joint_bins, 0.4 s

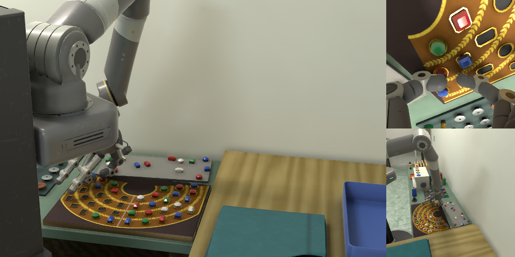R joints -23 67 20 105 -40 17 -123, 392 348 30, -12 13 -98, -99 -9 11, 13, tips 0 -17 151, 30 124 157, 0 19 160, -30 124 158. Torso joints 900. Base. Camera -589 -1088 892, 64 67 -37, 73 -68 2

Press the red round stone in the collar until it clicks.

128 128 128 128 128 126 129 35 128 125 131 128 128 128 128 128 128 128 128 128 128 128 128 128
